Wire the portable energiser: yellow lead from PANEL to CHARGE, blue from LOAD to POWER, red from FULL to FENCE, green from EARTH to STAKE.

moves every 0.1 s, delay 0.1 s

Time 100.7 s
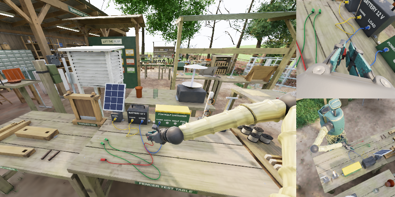C526 R506633379448562559575500566013e643547334 E490526

R560502514502524501500
R560503514504524501500
R560504516506524501500
R559505516507524501500
R559506517509523501500
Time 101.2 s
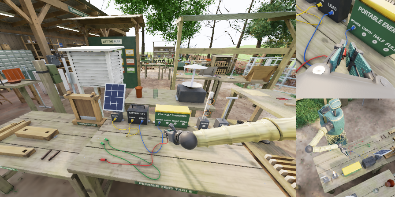C526 R541635388480556580597500524013e663561314 E490526

R558508518510522501500
R558510520511522500500
R554512523511519499500
R546514526509514499500
R535514526506509499500
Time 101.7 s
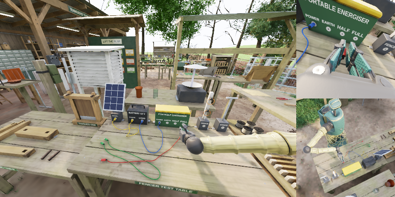C526 R568640398507541591600500493013e668570308 E490526

R522512522503505499500
R510508514
R503504506
hold
hold
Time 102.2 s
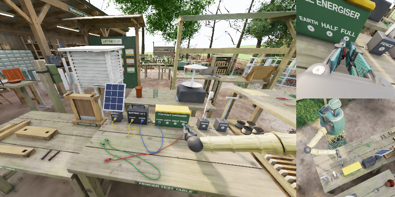C526 R576644407513538592599500486013e668572308 E490526

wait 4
R499499500
hold
R499499500
hold
hold
R500500503
R501500507
R501499510
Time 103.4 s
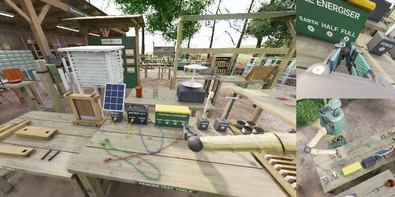C526 R576644408513538592599500486013e668572309 E490526

R502499512
R502499512500501500500
R502500512
R501500511
R501499509
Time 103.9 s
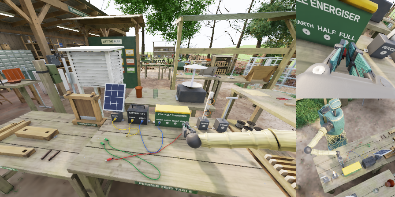C526 R577644413514538592599500485013e666571311 E490526

R501499507
R500499505
hold
hold
hold
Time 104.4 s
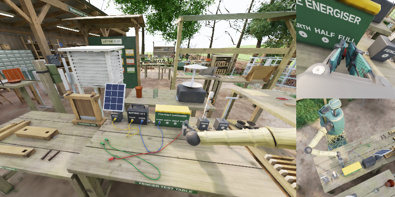C526 R577644417514538592599500485013e665570313 E490526

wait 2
R500500502
R500500504
R500500505
R501499506
R501499507
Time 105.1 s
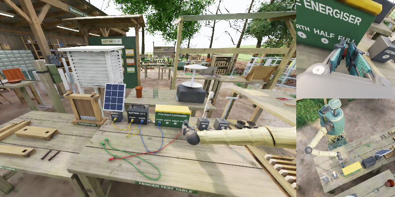C526 R578644419514538592599500485013e665570313 E490526

R501500507
R500500505500501500500
hold
hold
hold
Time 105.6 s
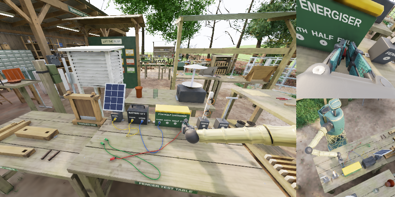C526 R578644421514538591599500485013e664569315 E490526

hold
R501500504
R501500508
R502500510
R502500512
hold
R502500509
